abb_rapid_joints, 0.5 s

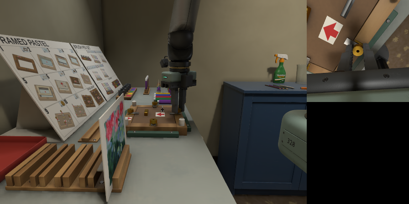R joints 16 35 -36 124 39 33 152, 325 -304 46, 0 0 -100, -80 -60 0, 19. Torso joints 514. Base. Camera 392 326 219, 2 -97 -23, -100 -2 0
MoveAbsJ [16.4,35.3,-36.0,123.6,38.8,32.6,152.2], vmax, fine, tool0;
g_MoveTo 18.6;
Set_torso [513.6];
Set_base [0.0,0.0,0.0];

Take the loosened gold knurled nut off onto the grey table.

MoveAbsJ [22.5,33.2,-28.8,123.6,31.6,30.4,127.7], vmax, fine, tool0;
g_MoveTo 0.4;
